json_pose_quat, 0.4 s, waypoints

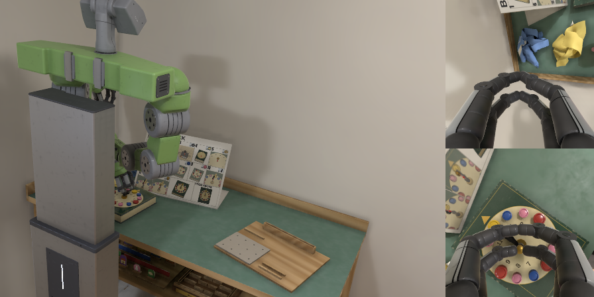R 367 165 882, 22 -34 -91, -84 -55 1, 0, tips 18 -7 129, 18 4 129, -18 11 129, -18 -11 129. L 530 426 1190, 52 1 -85, -84 17 -51, 0, tips 19 4 146, 18 -5 145, -18 -5 146, -18 4 146. Base. Camera -1028 -926 1816, 84 40 -37, 46 -88 9
{"right": {"position": [0.367, 0.165, 0.882], "rotation": [0.102, 0.862, -0.463, 0.181], "gripper": 0.000, "thumb": [0.018, -0.007, 0.129], "index": [0.018, 0.004, 0.129], "middle": [-0.018, 0.011, 0.129], "ring": [-0.018, -0.011, 0.129]}, "left": {"position": [0.530, 0.426, 1.190], "rotation": [0.209, -0.622, 0.735, -0.173], "gripper": 0.000, "thumb": [0.019, 0.004, 0.146], "index": [0.018, -0.005, 0.145], "middle": [-0.018, -0.005, 0.146], "ring": [-0.018, 0.004, 0.146]}, "base": [0.000, 0.000, 0.000]}

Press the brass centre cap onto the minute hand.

{"right": {"position": [0.367, 0.165, 0.878], "rotation": [0.101, 0.859, -0.468, 0.181], "thumb": [0.018, 0.003, 0.122], "index": [0.018, -0.012, 0.118], "middle": [-0.018, -0.005, 0.119], "ring": [-0.018, 0.005, 0.119]}, "left": {"position": [0.530, 0.426, 1.189], "thumb": [0.019, -0.026, 0.126], "index": [0.018, 0.034, 0.116], "middle": [-0.018, 0.034, 0.116], "ring": [-0.018, -0.035, 0.116]}}
